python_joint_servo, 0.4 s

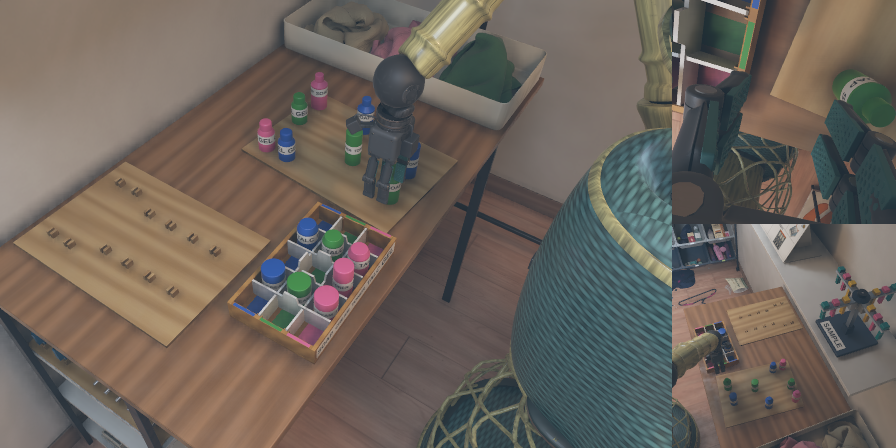R joints 149 11 44 125 -41 -46 58, 514 40 933, 0 1 -100, 17 -99 -1, 60. Torso joints 498. Camera 58 753 1726, 42 -53 -74, -76 -65 3
arm.servo_j([2.608, 0.185, 0.776, 2.183, -0.708, -0.798, 1.018])
arm.gripper.move(0.060)
torso.move(0.498)

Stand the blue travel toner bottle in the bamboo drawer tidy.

arm.servo_j([2.625, 0.334, 0.645, 2.214, -0.793, -0.831, 0.907])
